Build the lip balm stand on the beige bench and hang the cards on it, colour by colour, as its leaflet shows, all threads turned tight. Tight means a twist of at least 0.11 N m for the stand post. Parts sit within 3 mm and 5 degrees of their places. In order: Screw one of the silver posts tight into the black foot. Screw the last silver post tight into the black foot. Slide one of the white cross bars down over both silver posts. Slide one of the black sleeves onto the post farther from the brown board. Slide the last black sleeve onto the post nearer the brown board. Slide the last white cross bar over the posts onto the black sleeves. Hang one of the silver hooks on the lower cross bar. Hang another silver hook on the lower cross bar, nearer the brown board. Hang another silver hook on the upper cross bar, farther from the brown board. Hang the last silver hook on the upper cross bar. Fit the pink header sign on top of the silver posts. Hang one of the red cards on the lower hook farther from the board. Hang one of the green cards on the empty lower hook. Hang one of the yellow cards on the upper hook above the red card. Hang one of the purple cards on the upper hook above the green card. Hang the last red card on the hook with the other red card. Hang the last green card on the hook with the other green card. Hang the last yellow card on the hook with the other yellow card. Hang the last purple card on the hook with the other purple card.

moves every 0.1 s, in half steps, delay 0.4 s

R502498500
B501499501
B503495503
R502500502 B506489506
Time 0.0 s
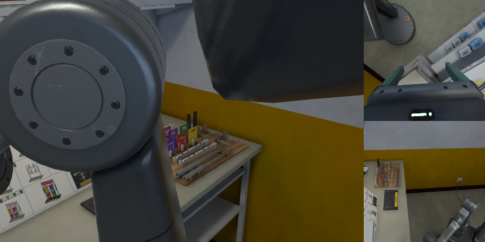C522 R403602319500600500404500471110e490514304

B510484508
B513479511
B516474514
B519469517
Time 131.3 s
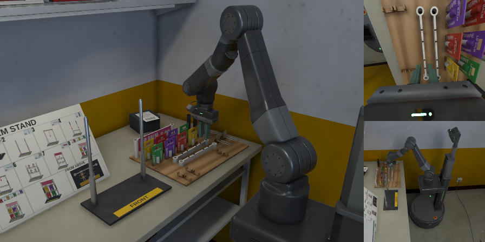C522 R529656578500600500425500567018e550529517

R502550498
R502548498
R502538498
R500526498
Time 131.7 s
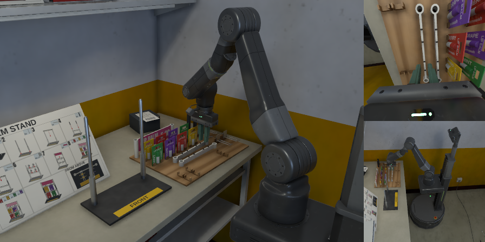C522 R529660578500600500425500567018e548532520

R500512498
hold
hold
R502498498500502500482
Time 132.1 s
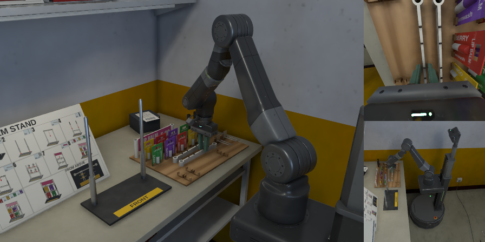C522 R529671578500600500425500567018e545537526

hold
R500498498
hold
hold
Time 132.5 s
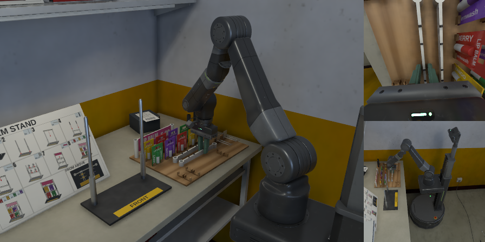C522 R529673578500600500425500567018e544538527

hold
hold
hold
hold
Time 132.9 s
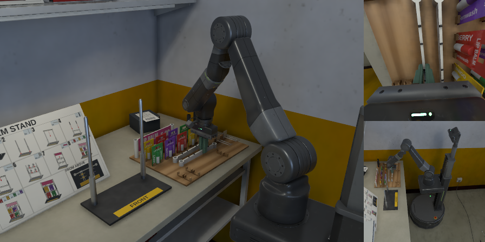C522 R529673578500600500426500567005e544538527

hold
hold
R498498498
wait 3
R502486498
R500470496
R494444490
R487424480
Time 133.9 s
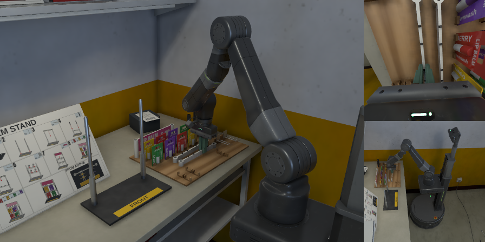C522 R529673578500600500426500567005e544538527

R473416465
R462418451
R456420443
R454422440500498500500
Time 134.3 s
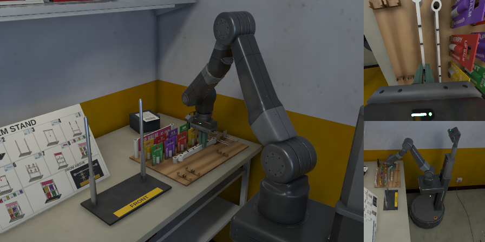C522 R528664577500600500426500567005e546534523

R452424440
R452424440498500500500
R452424440498500500500
R452424440
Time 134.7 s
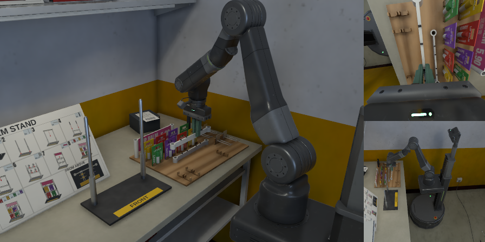C522 R520646566500600501426500567005e550525508

R452426438
R450428438
R448430438498500500500
R446432436
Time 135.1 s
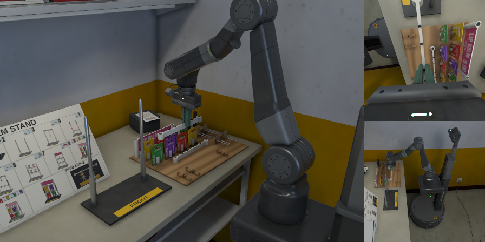C522 R509629553500600501425500567005e554519493

R446434436
R444434436498498500500
R442436436
R440440438498500500500
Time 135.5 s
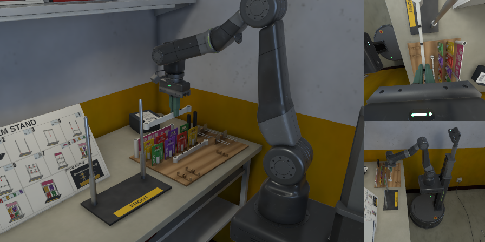C522 R497614539501600500425500567005e558515483

R434446440
R426452444
R417464453
R415478465500500502500
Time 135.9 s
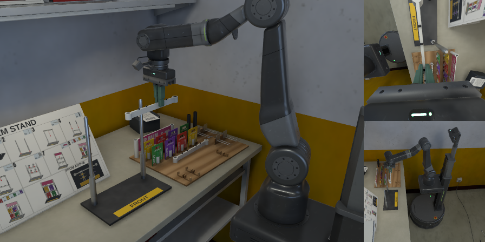C522 R485599525501600500425501566005e559515478

R427492480
R446500490
R468502497500500502500
R486500500
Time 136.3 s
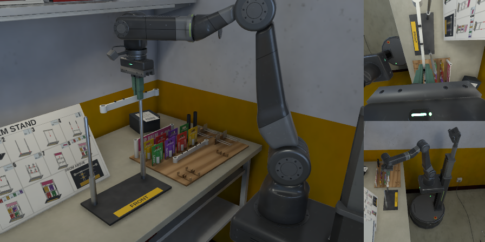C522 R467590514501600499425501566005e552516476

hold
hold
hold
hold
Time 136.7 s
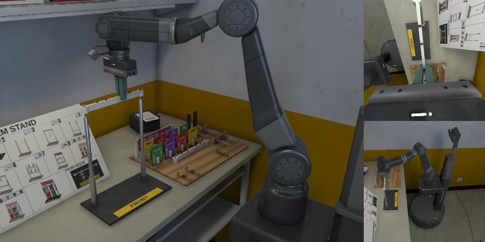C522 R456590512501600500425501566005e542520477

hold
R506498500
hold
hold
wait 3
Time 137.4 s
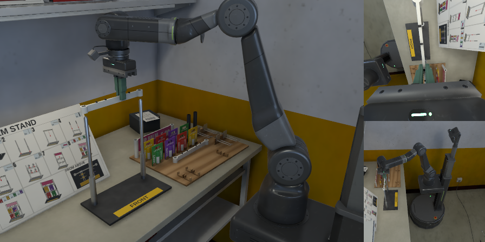C522 R456590512500600500425501566005e541520477

hold
R504506500
R504516502502500502500
R504522502
R504526500
R502530500
R502538498
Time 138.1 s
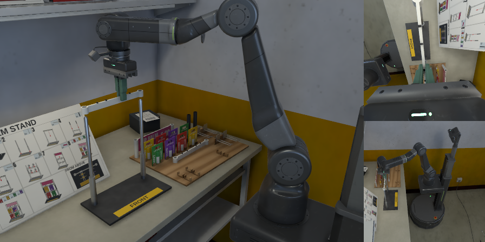C522 R457591512500600500425500566005e541520477

R502554500
R504570500
R504582500
R502588500
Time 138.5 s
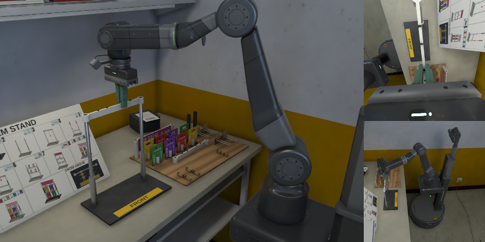C522 R457598512500600500425499566005e541520477

R502590500
R502590500
R502588500
R502584500
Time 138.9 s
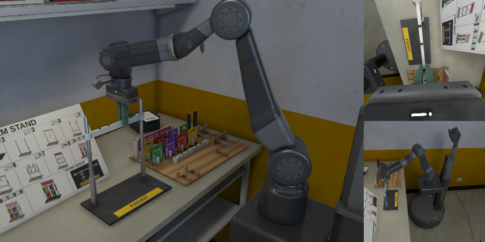C522 R457615512500600500425500566005e537522478

R504566500
R504548500
R504532500
R502522500
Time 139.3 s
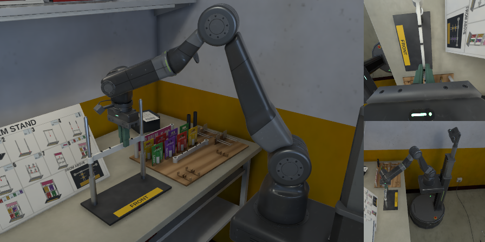C522 R457635512500600500425500566005e530526479

R502510500
hold
hold
R502500500500500500519
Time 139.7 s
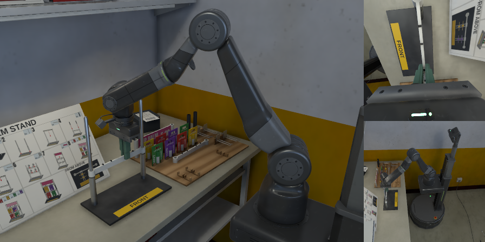C522 R457645512500600500425499566005e524530481

hold
hold
hold
hold
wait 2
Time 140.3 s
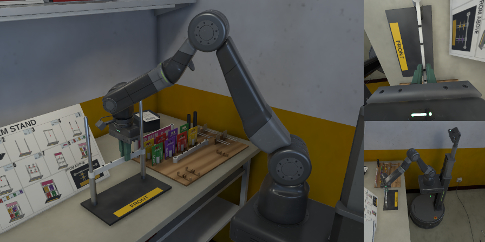C522 R457646512500600500425500566021e523531481

hold
R502486500
R504470498500500500506
R508446496500496502500
R512428492500490502500
R525418485502480506500
R535418479502470508500
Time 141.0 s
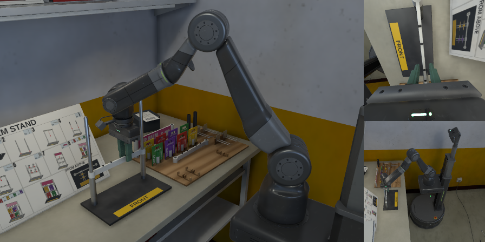C522 R457645512500600500425500566024e524530481

R543424479502466508500
R542434485502466508500
R546446501502464510500
R551456520502464510500
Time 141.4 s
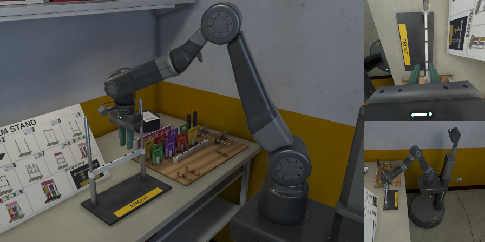C522 R459631510497600501420497560027e534524478

R555466538502466508500
R556476550502466508500
R560484564502464508500
R562492572502466508500
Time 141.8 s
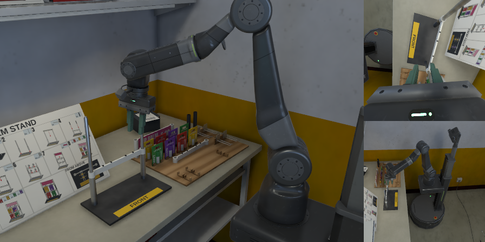C522 R469616508490599501407490536030e551517474

R560498578504468508500
R557504584506468506500
R553510588510468506500
R547518590514470508500
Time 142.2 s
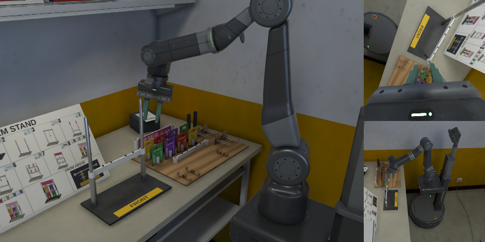C522 R481611519483599498402483510030e562514475

R545522591518472509500
R543524593520474509500
R539528595520474509500
R537530595522474509500
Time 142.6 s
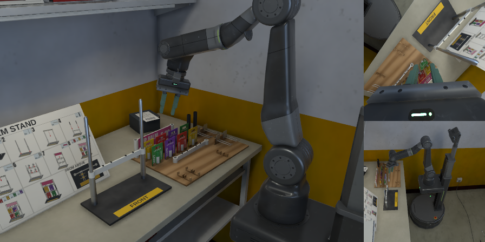C522 R493612537478597497404477485030e565514480

R533532595524474511500
R533530595526476511500
R531532593526476511500
R529532591526476511500
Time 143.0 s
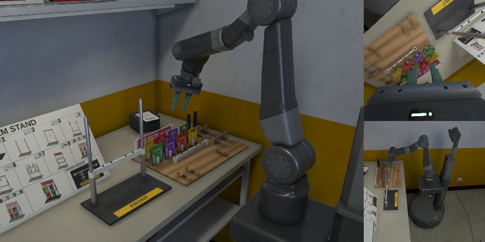C522 R502617558470595504411474462030e564515488

R527532589526478511500
R525530585526478511500
R523530583524478511500
R523530581524480511500
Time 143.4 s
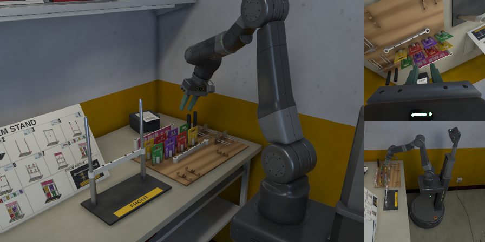C522 R509624579461591514423476442030e562518499

R523532579526480511500
R523530579526480511500
R521530581526480511500
R522530577524480511500
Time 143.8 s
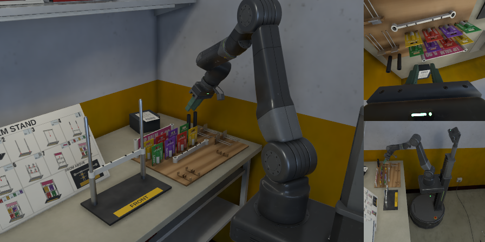C522 R515632599450584522436482425030e562524514

R518526563520482511500
R513518546516488509500
R507508524510494504500
R504502508506496502500
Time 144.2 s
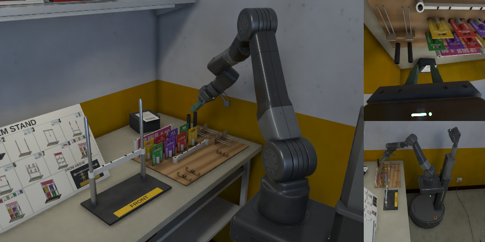C522 R520639617439574528450492414030e565533530

hold
R500498500
hold
hold
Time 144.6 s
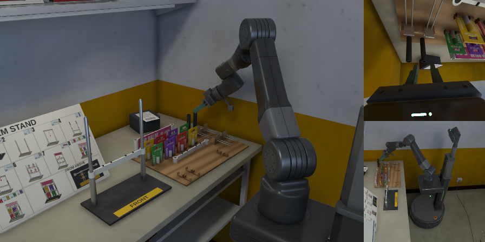C522 R523644629432567530459499409030e568541540

hold
hold
R500498496
R498496494
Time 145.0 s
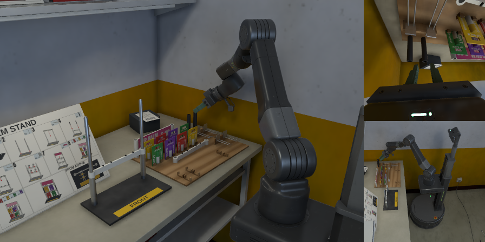C522 R523644629432567530460500409030e568542541

hold
hold
hold
hold
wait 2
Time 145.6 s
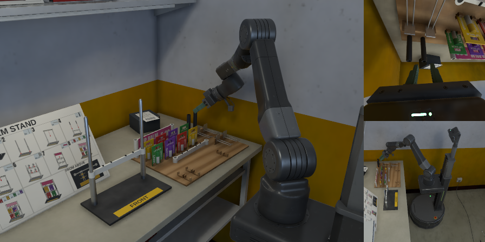C522 R522644629432567530459500409030e568541541

R492508500
R484520503
R476532509
R472538511
R472538511
R474534509
R480528507
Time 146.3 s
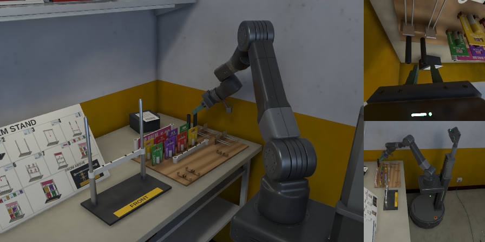C522 R520647630432567530460500409030e567543542

R484520505
R492510500
hold
hold
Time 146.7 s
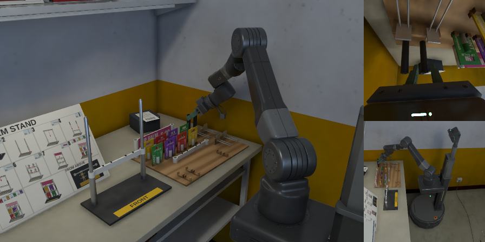C522 R514656633432567530460500409030e563549547

R500498498500500500470
R500498498
hold
hold
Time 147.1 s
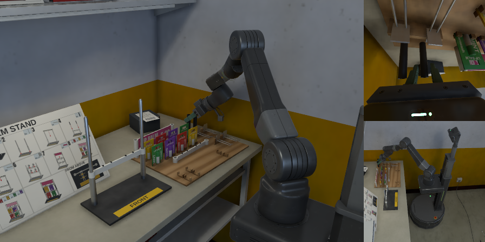C522 R512658633432567530460500409030e561552549

hold
hold
R500486498
R500474498
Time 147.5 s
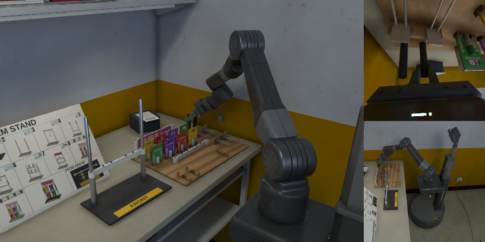C522 R512658633432567530460500409018e561552549

R500458496
R498446492
R487438474498502498500
R473434453498504496500
R462436437498506496500
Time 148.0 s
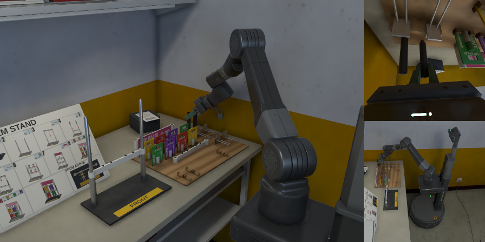C522 R512654633432567530460500409018e562550548

R458440429496506496500
R456442427496506496500
R456444425496508496500
R456444423496508496500
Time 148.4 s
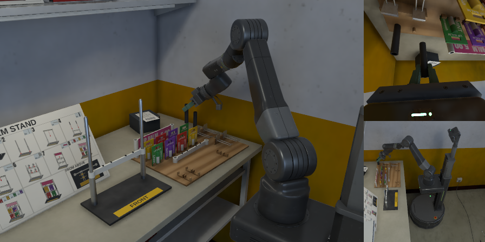C522 R508641626434568531457500410018e561541539

R456444423498506496500
R456446423498504496500
R455448420498504498500
R455450420498504498500
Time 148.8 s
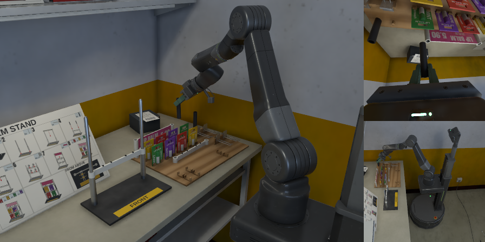C522 R499628610438571533452498412018e558530522

R455452420498504498500
R455452418498504498500
R455454418498504498500
R455456418
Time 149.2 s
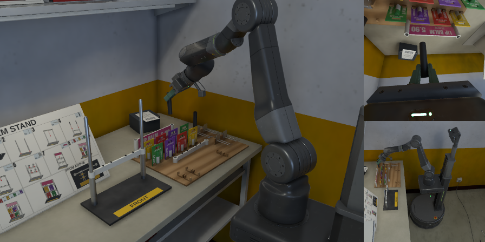C522 R489617593441573534449499414018e557522505

R455456418500502500500
R455458416500504500500
R455460416
R453460416
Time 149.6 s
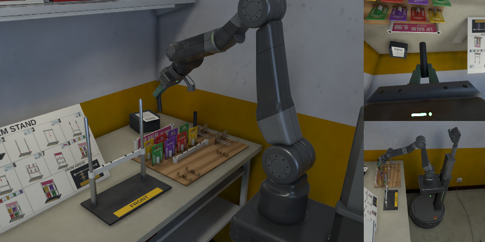C522 R478607576443575535446499416018e559517491

R453462416500502502500
R455462416500504502500
R455462416500504500500
R455464416500506502500
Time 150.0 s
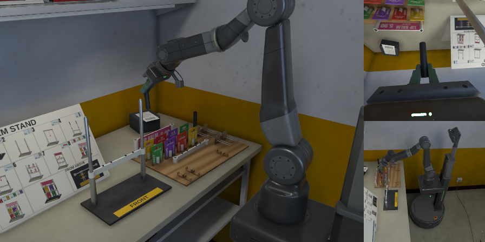C522 R468598557444575536445499417018e562514481

R455468415502508502500
R455468415502510502500
R455470415502512502500
R457472417502516504500
